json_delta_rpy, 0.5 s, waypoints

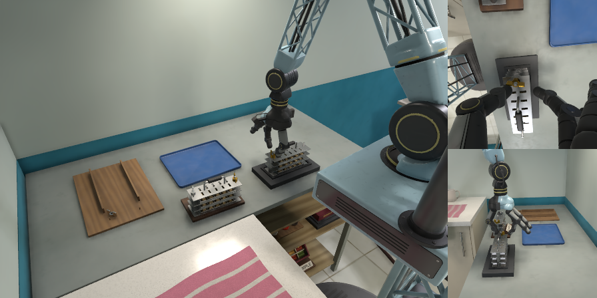R 514 23 947, 0 -1 -100, 97 -24 0, 41, tips 0 -33 175, 30 125 157, 0 32 178, -30 124 157. Base. Camera -162 745 1590, 67 -49 -56, -58 -82 1

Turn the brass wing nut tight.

{"arm": {"position": {"x": -8.6, "y": 14.7, "z": 0.1}, "rotation": {"roll": 0.2, "pitch": 0.5, "yaw": 36.9}, "grip": 0.29, "thumb": {"thumb_x": 0.0, "thumb_y": -2.5, "thumb_z": 0.8}, "index": {"index_x": 0.0, "index_y": -0.3, "index_z": 0.2}, "middle": {"middle_x": 0.0, "middle_y": 0.1, "middle_z": -0.1}, "ring": {"ring_x": 0.0, "ring_y": -0.3, "ring_z": 0.0}}}
